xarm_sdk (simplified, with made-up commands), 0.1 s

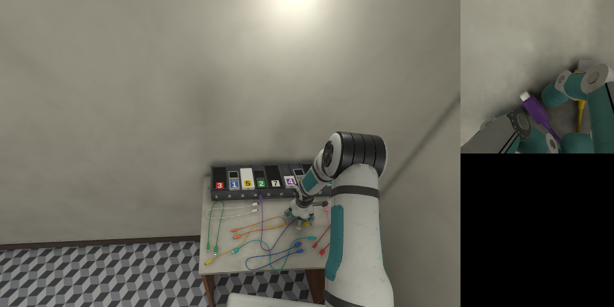R 590 -74 4, 13 -14 -98, -67 72 -19, 39, tips 0 28 100, 20 -7 137, 16 22 109, -16 22 108, -19 -6 137. Base. Camera 25 196 922, 72 8 -69, 11 -99 0
arm.set_servo_cartesian([589.6, -74.2, 4.0, -169.0, 0.0, -137.2])
arm.set_gripper_position(209)
arm.move_thumb(0.0, 28.1, 99.9)
arm.move_index(19.7, -6.6, 137.0)
arm.move_middle(16.3, 21.9, 108.6)
arm.move_ring(-15.6, 22.1, 107.9)
arm.move_little(-19.2, -6.5, 137.0)
base.move(0.0, 0.0, 0.0)

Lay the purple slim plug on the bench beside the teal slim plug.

arm.set_servo_cartesian([589.6, -74.8, 1.1, -168.9, 0.0, -137.3])
arm.set_gripper_position(208)
arm.move_thumb(0.0, 28.1, 99.3)
arm.move_index(12.7, -3.6, 133.0)
arm.move_middle(16.2, 21.7, 108.5)
arm.move_ring(-15.4, 22.1, 108.0)
arm.move_little(-12.2, -3.5, 132.0)
